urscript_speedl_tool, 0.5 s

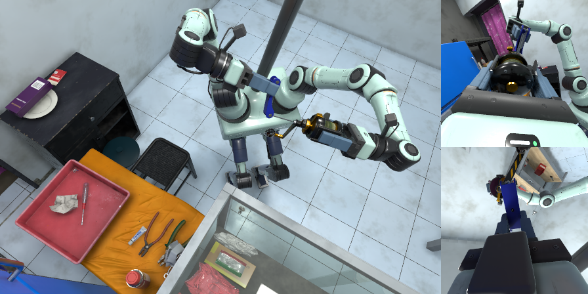R 147 553 470, 92 35 -17, -7 57 81, 26. L 286 617 390, -96 -15 25, 14 49 86, 76. Camera 1158, 4 88 47, 100 -4 0

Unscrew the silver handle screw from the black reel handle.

speedl(in_tool([-0.002, -0.002, 0.016, 0.00, 0.00, 0.00]), a=5) # right
rq_move(255) # right
speedl(in_tool([0.000, 0.000, 0.000, 0.00, 0.00, 0.00]), a=5) # left
rq_move(155) # left
